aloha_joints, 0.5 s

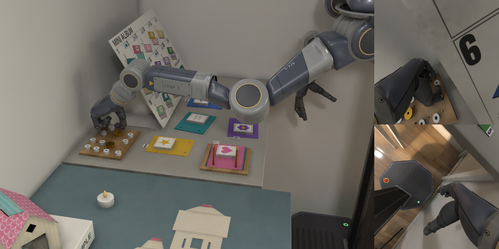R joints 2 -45 -4 143 2 -101 0, 102 -169 761, -65 4 -76, 76 7 -64, 96, tips 15 -12 123, 21 106 124, 4 106 125, -13 107 122, -28 104 102. L joints 23 64 -50 41 52 -55 5, 724 214 811, -1 -19 -98, -100 6 0, 12, tips 17 -28 106, 18 -66 108, 6 -43 75, -10 -40 66, -21 -39 60. Torso joints 509. Base. Camera 273 1249 1401, 19 -87 -46, -98 -21 0
[0.398, 1.117, -0.878, 0.708, 0.904, -0.956, 0.089, 0.12, 0.017, -0.028, 0.106, 0.018, -0.066, 0.108, 0.006, -0.043, 0.075, -0.010, -0.040, 0.066, -0.021, -0.039, 0.060, 0.032, -0.788, -0.071, 2.487, 0.031, -1.756, -0.006, 1.00, 0.015, -0.012, 0.123, 0.021, 0.106, 0.124, 0.004, 0.106, 0.125, -0.013, 0.107, 0.122, -0.028, 0.104, 0.102, 0.509, 0.000, 0.000, 0.000]

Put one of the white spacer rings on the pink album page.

[0.401, 1.115, -0.909, 0.691, 0.929, -0.928, 0.085, 0.12, 0.018, -0.028, 0.106, 0.017, -0.066, 0.107, 0.006, -0.044, 0.074, -0.010, -0.040, 0.067, -0.021, -0.039, 0.060, 0.032, -0.787, -0.071, 2.487, 0.030, -1.756, -0.006, 1.00, 0.015, -0.012, 0.123, 0.021, 0.106, 0.124, 0.004, 0.106, 0.125, -0.013, 0.107, 0.122, -0.028, 0.104, 0.102, 0.509, 0.000, 0.000, 0.000]
